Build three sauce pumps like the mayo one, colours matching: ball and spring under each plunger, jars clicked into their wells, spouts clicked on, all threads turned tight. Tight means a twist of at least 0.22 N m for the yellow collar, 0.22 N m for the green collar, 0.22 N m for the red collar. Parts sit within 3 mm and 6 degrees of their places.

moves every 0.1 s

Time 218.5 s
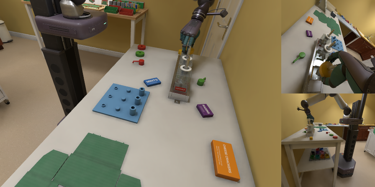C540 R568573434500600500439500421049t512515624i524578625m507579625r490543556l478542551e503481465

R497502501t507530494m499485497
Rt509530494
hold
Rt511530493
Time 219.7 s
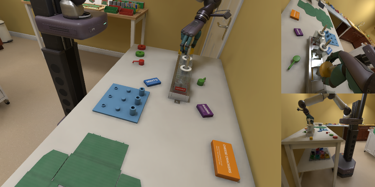C540 R568573434500600500424500435049t512515624i525577625m507580625r490543556l478542551e506486463

hold
Rt514531493
hold
hold
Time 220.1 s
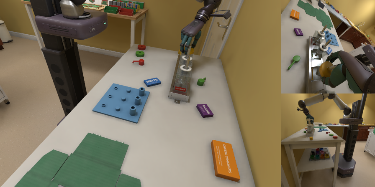C540 R568573434500600500424500435049t514515624i525577625m507580625r490543556l478542551e506486463

hold
hold
hold
hold
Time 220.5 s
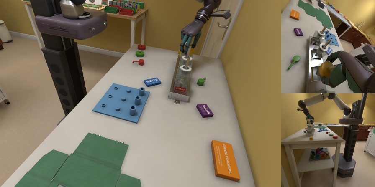C540 R568573434500600500424500435049t514515624i525577625m507580625r490543556l478542551e506486463

hold
R497501501t509522496i497490499m499489498
R497500501t503506500i499497500m500497500
R497492501t500499500i500501500m500501500
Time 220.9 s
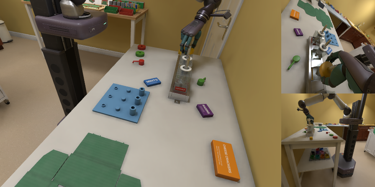C540 R567573434500600500424500435050t514514624i525578625m507580625r490543556l478542551e506486463

R497482502t500497500i500503500m500503500
R495466505500499500500t500495500i500505500m500505500r500500501
R493451508500494500500t500489500i499512500m500512500r500499502l500499501
R487443515500487500500t500492500i499510500m500507500r500498506l501498505
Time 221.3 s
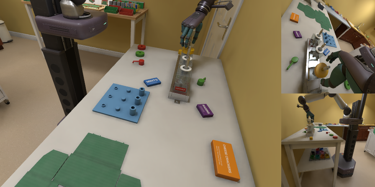C540 R566565436500600500425500434062t514508625i525584625m507586625r490543556l478542551e503481463

R481441523500480500500i499505500r500499504l500499504
R473454535500471500500t501500500r500499506l501499506
R465472546500462500500r500499505l501499504e447445522
R460495552500456500500
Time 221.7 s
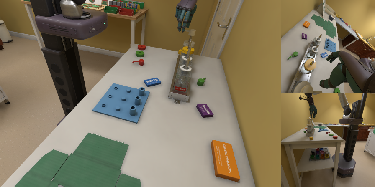C540 R559549445500600500446500416071t515504624i524590625m507590625r490541563l478539558e489463470

R459512554500454500500l500500502
R459525553500454500500r500500501l500500501
R460531553500455501500
R460534552500456501500
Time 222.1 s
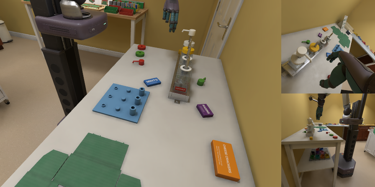C540 R544556464500600500501500400071t515504624i524589625m507590625r490540566l478539559e474452475

R461535552500456500500
R461535552500457500500
R460536552500457500500
R460535551500457500500
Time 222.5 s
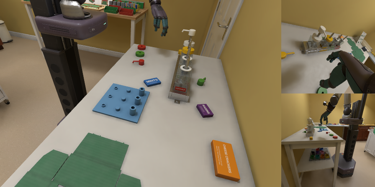C540 R532568481500600499548500412071t515504624i524589625m507590625r490540566l478539559e466448479

R461536551500456500500e489500519
R461535551501456500500
R461535551501457500500
R462534550501458501500
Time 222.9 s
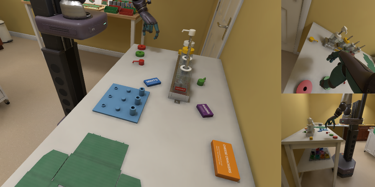C540 R521578495500600499580499440071t515504624i524589625m507590625r490540566l478539559e462449486

R464533547500461501500
R471532535500469501500
R480531523501479500500
R489526511
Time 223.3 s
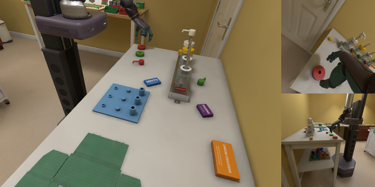C540 R510590508500600499597500475071t515504624i524589625m507590625r490540566l478539559e461453496

R495519504
R498510501
hold
R500501499500500500500
